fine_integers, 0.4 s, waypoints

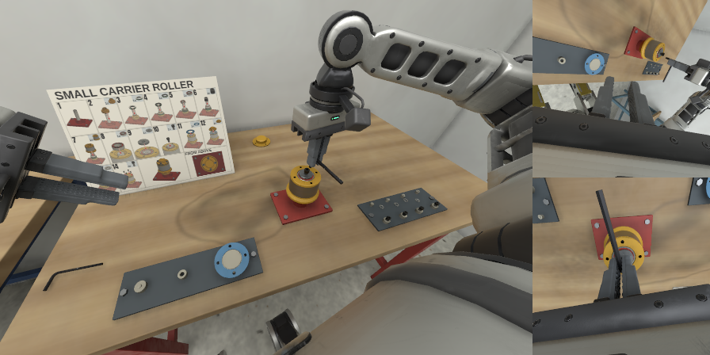R 339 -270 175, -1 0 -100, 2 100 0, 5. L 352 78 240, 0 -71 -71, 0 -71 71, 22. Base. Camera 113 -37 420, 64 -32 -70, -45 -89 0
33925,-27032,17477,-357,-31352,-11,527,35248,7814,23950,23568,-35,-20,2171,0,0,0

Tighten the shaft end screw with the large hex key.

34761,-26963,16699,-2045,-31332,29,0,35245,7808,23953,23570,-36,1,2171,3,-4,1
